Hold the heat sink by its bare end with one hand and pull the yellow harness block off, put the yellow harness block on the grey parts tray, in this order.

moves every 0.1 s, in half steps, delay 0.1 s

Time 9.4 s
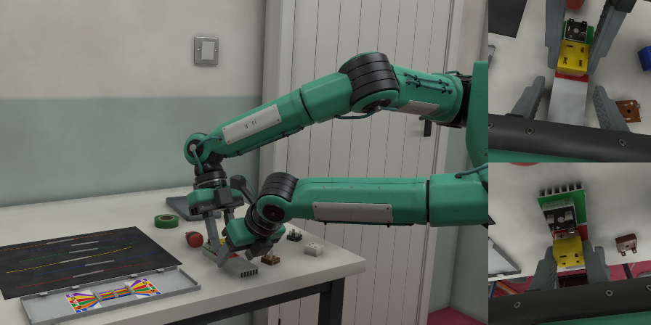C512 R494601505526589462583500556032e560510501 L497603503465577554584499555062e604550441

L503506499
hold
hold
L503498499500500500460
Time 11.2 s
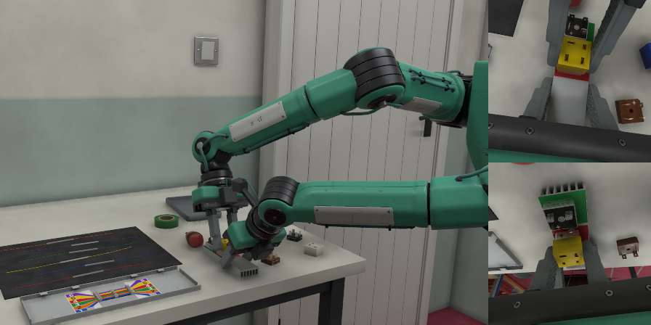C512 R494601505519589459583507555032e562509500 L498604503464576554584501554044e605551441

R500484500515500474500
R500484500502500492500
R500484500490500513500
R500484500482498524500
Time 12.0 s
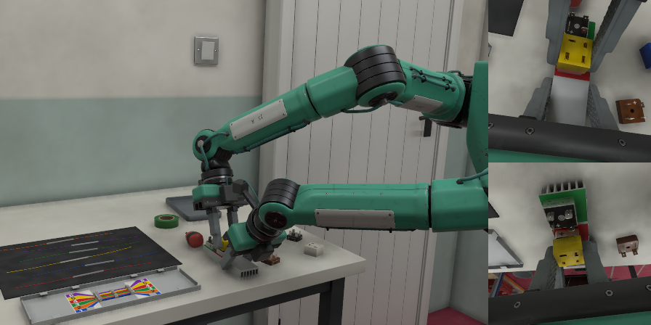C512 R494600505519589459583508555032e562507500 L498605503464575555584501554044e605552441

R500486500515500474500
R500486500504500493500
R500486500490500513500
R500486500482500527500
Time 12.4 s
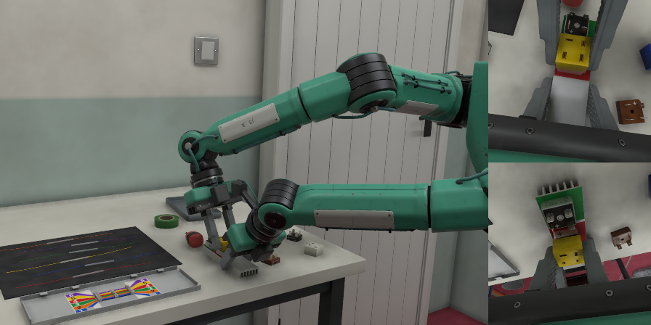C512 R494599505531589466583492555032e559510502 L497605503464575555584500554044e605552441

R500486500482498527500
R500486500494498506500
R498486499509498484500
R498486499516500472500
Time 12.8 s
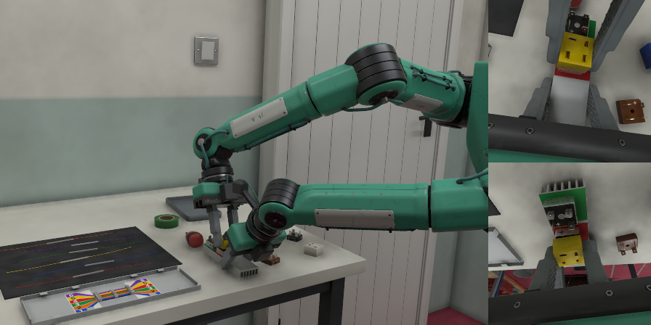C512 R494599505519589459583508555032e562507500 L498605503464575555584501554044e605552441

R500484500518500473500
R500482500504500493500
R500480500490500513500
R500480500488500516500
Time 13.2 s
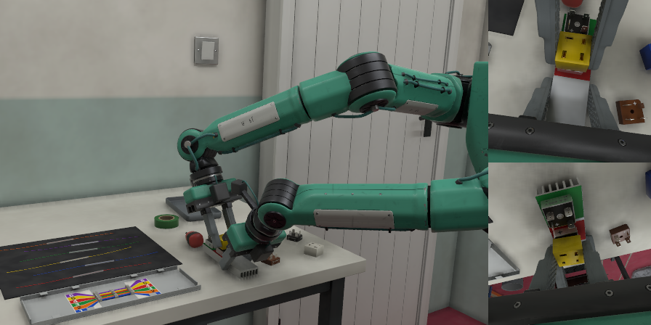C512 R494598505531589467583491555032e560510502 L497605503464575555584500554044e605552441

hold
R501498503
hold
R499504502 L502524497
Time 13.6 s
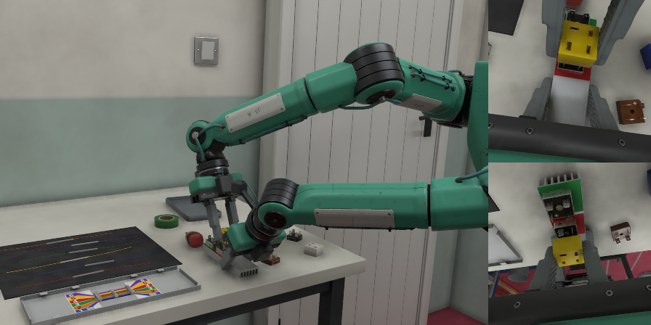C512 R494595505525589462583500555032e561506501 L497605503464576555584500555044e604551442

R496488511 L502514497
R490474529 L502502497497500498516
R481468561500504500500 L502500497498500499500
R474470589500506500500e457484551 L504498500
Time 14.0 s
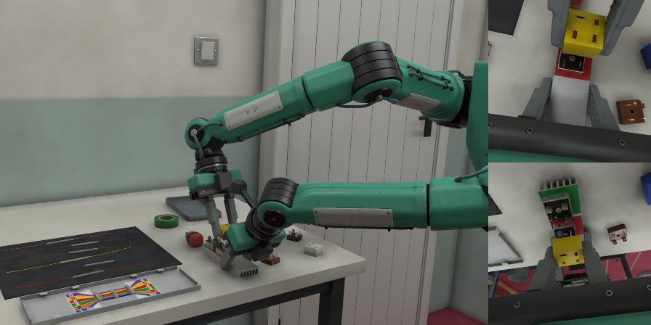C512 R492592509525589462583500555032e559504503 L497605502465577554584500555060e604551441

R472478606500506500500e450486563 L503496502
R473486607500506500500 L503494499
R472492609 L504488498
R471494608500504500500 L506478494
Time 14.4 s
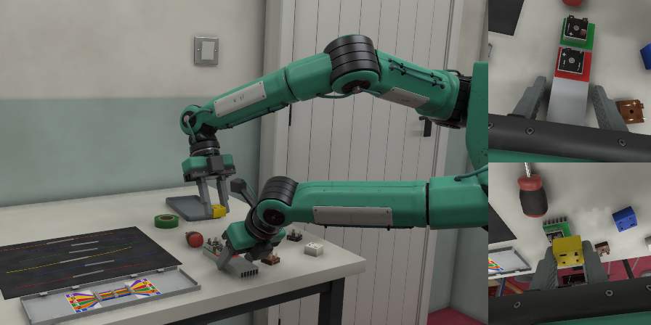C512 R487588529523589461585500552032e552502513 L497604503465577554584500555060e604551441

R472500606500506500500 L509456492
R472504609 L513438485
R473508607502504501500 L522424478
R471510608502506501500 L529416473
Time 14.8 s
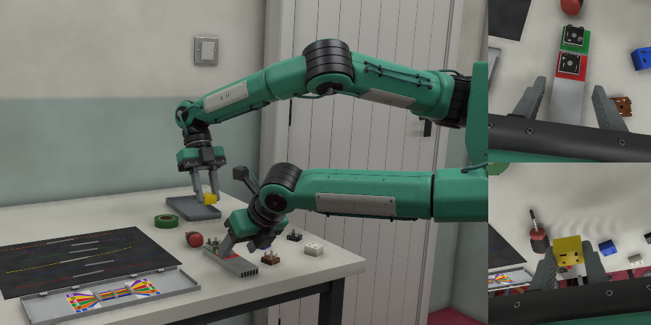C512 R480588552523589460587500549032e543504527 L499596501465577554584500555060e605547435

R472514606500506500500 L538422466
R472520606500506500500 L541434464
R473528604500506500500 L535454472
R474534598502506501500 L524474482
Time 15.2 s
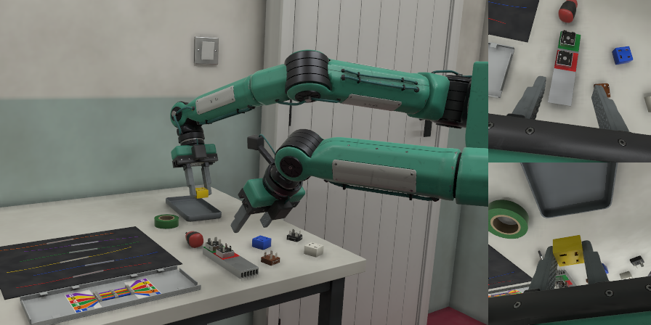C512 R474591575521589460589499546032e535510546 L506580494464577553584500555060e609539421

R477546588 L513488489
R481554570499502502500
R491548541499502502500
R497538517
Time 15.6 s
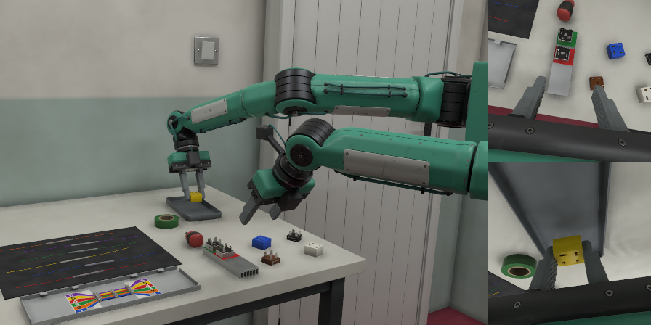C512 R468601595520589459590499543032e531523568 L509577492465577554584500555060e611537417

R502524501
R503516499
hold
hold
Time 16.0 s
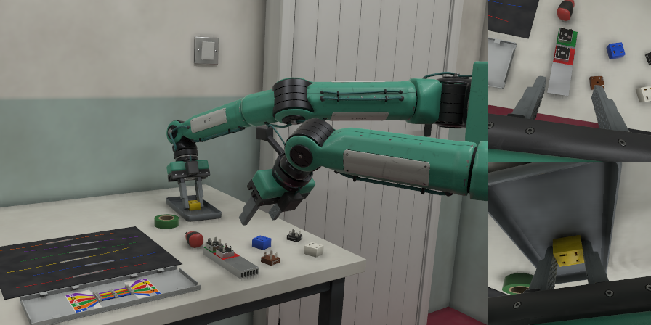C512 R468606596520589459590500543032e531526569 L509577492465577554584500555060e611537417

hold
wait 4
L500502500
hold
hold
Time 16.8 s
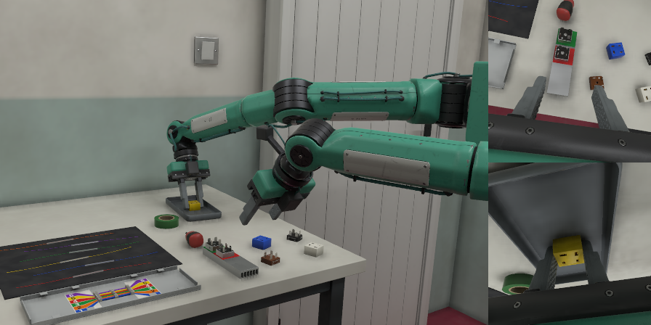C512 R468606596519589459590500543032e531526569 L509577492465577554584500555060e611537417

hold
R503500499
R503498499500500500515
hold
R502498497
hold
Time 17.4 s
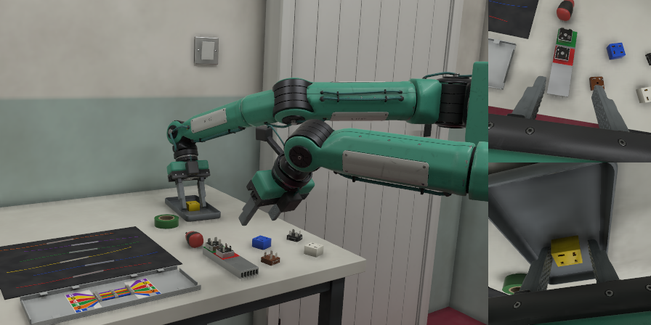C512 R468606596520589459590500543047e531526569 L508577492465577554584500555060e611537417

R504496498
R504484498
R504466498
R506438490
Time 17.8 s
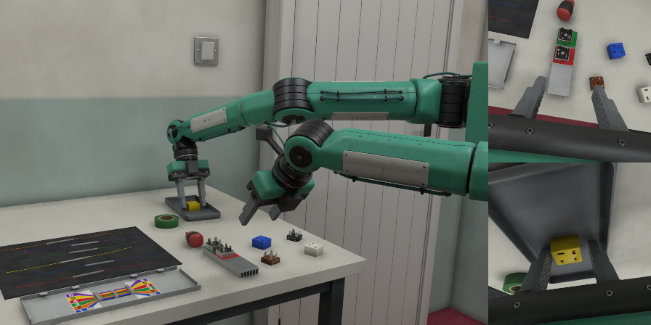C512 R468605596520589459590500543047e531525569 L508577492465577554584500555060e611537417

R509416475
R518420448500496500500
R524436422500492500500
R529462406501492498500
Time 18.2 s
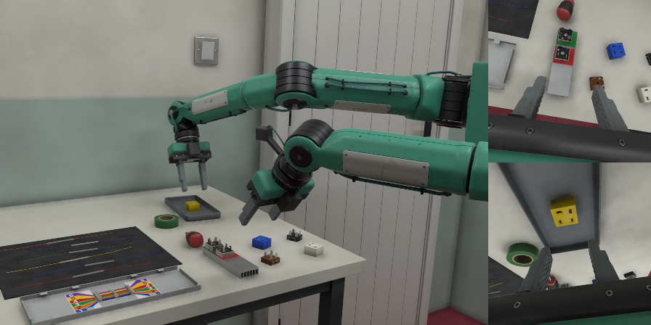C512 R470589588520589459590500544047e533511555 L508577492465577554584500555060e611537417

R529478397501492498515
R531490393500492500500e524478422
R528494394500494500500e527480428
R530500395500496500500
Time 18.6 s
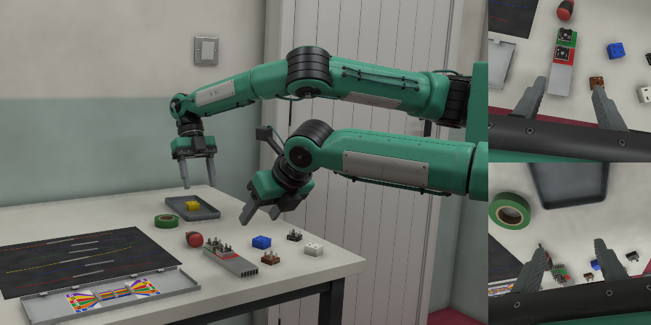C512 R475585569522589460587500549062e537506541 L508577492465577554584500555060e611538417

R530502395500494500500
R530504395
R530506395500496500500
R532510396500496500500
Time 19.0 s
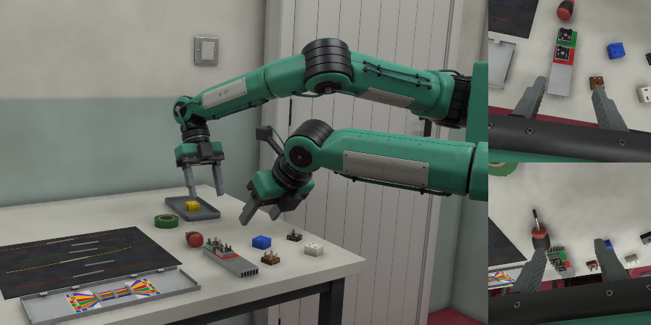C512 R481585547523589461586500552062e545503524 L508577492465577554584500555060e611537417

R532512396500494500500
R534514397500494500500
R533516399500496500500
R531520405
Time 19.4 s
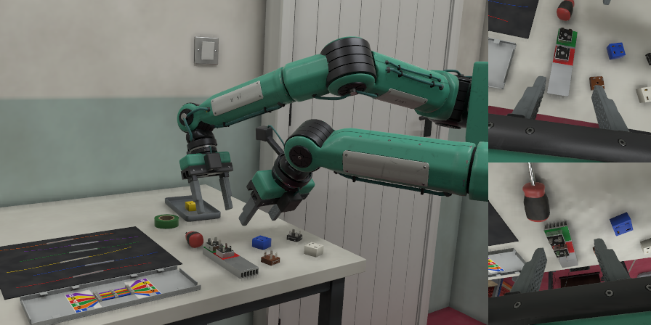C512 R487588526525589462584500555062e553503511 L508577492465577554584500555060e611537417

R529522417500498500500
R523520439
R515514462
R507506483
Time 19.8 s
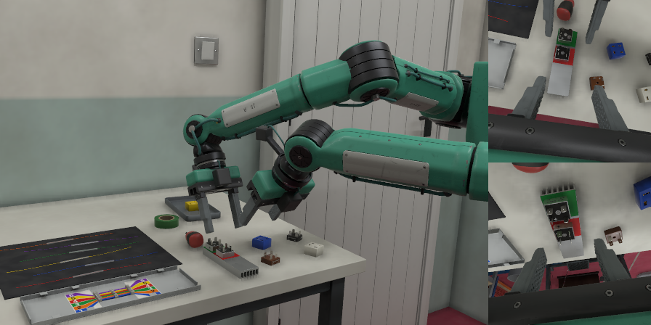C512 R493592509525589463583500556062e561505502 L508577492465577554584500555060e610537417

Re493496508
hold
hold
hold
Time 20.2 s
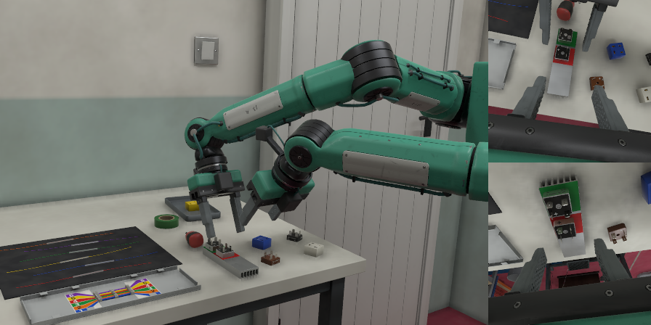C512 R493593507525589463583500556062e561505502 L508577492465577554584500555060e610538417

hold
hold
R504500500
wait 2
R501498498
hold
R505506496
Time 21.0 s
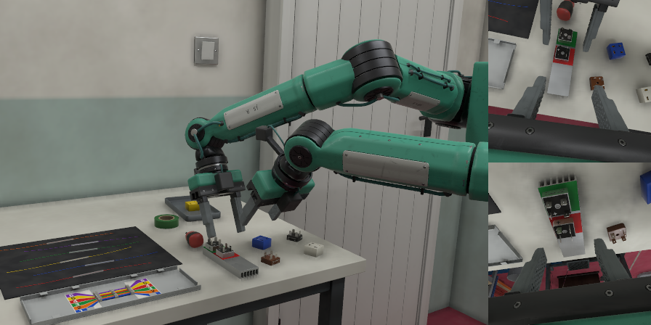C512 R494593507525589463583500556062e561505501 L508577492465577554584500555060e610538417

R509516489
R511532485
R509544489
R506548494
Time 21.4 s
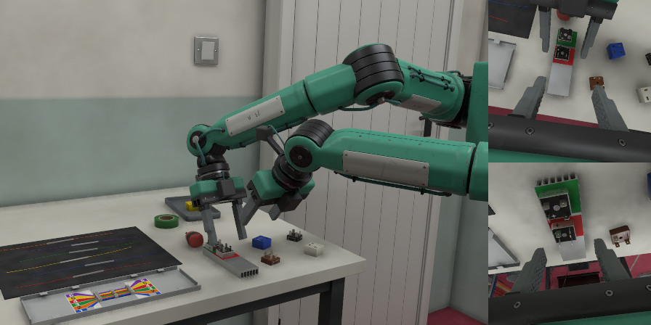C512 R495598505525589463583500556062e562507500 L508577492465577554584500555060e610538417

R504542498
R502530497
R502520497
R501510498
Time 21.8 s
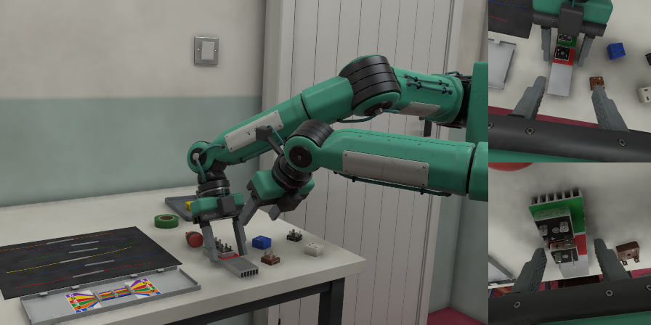C512 R495606504525589463583500556062e561512500 L508577492465577554584500555060e610538417

hold
hold
R503500499500500500460
R503500499500500500460
